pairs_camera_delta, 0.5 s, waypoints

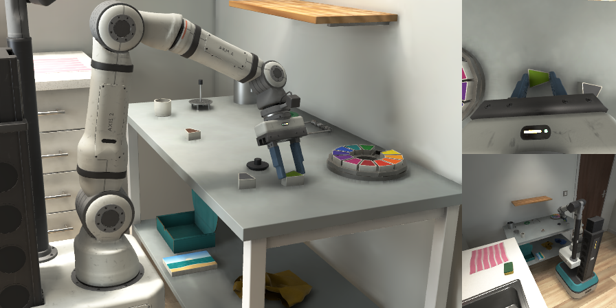R 137 40 1416, 23 97 -11, -86 15 -49, 43. Base. Camera 498, 1 -95 -31

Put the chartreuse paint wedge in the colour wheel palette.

position x=+51 y=-56 z=+14 rotation rx=-0.3 ry=+0.4 rz=+0.4 grip=-6 | base forward=+0 left=+0 turn_left=+0.0
